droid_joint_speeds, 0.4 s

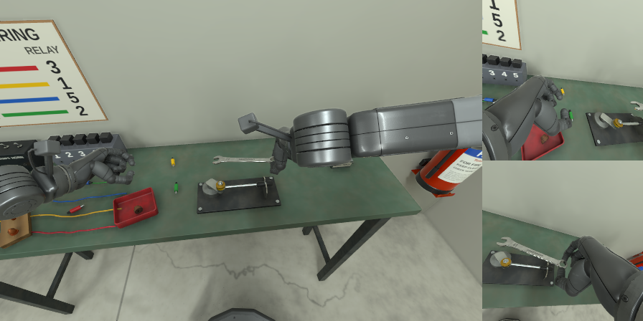R joints 109 35 -102 128 -123 80 -68, 428 -64 1042, 10 20 -98, 98 -19 6, 5, tips 18 33 107, 19 61 108, 7 45 63, -10 43 56, -22 41 51. L joints 77 92 -92 126 55 -20 93, 430 287 1002, 26 -72 -64, -94 -35 0, 11, tips 18 -29 106, 17 -66 108, 6 -44 74, -10 -41 66, -21 -39 59. Torso joints 313. Head 2 45. Camera 85 5 1405, 69 2 -72, 3 -100 0

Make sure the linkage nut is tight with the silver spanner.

[-0.04, 0.03, -0.04, 0.04, -0.10, -0.02, 0.02, 1.00, 0.000, 0.000, 0.000, 0.000, 0.000, 0.000, 0.000, 0.000, 0.000, 0.000, 0.000, 0.000, 0.000, 0.000, 0.000, 0.00, 0.00, 0.00, 0.00, 0.00, 0.00, 0.00, 0.89, 0.000, 0.000, 0.000, 0.000, 0.000, 0.000, 0.000, 0.000, 0.000, 0.000, 0.000, 0.000, 0.000, 0.000, 0.000, 0.000, 0.00, 0.00]
